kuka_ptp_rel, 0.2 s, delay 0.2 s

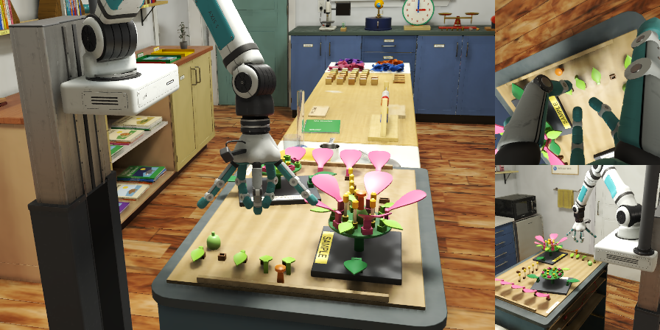R joints 33 40 103 -13 31 -126, 521 -327 165, 4 -16 -99, -24 96 -16, 40, tips 0 -28 146, 112 -36 130, 17 23 147, -17 23 147, -111 -36 131. Torso joints 881. Base. Camera 770 -1396 634, -23 92 -33, 97 23 -3

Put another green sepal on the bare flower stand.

PTP_REL {A1 0.05, A2 -0.05, A3 -0.06, A4 0.05, A5 0.09, A6 -0.10}
GRIP(40.2)
SET_torso({t1 -17.9})
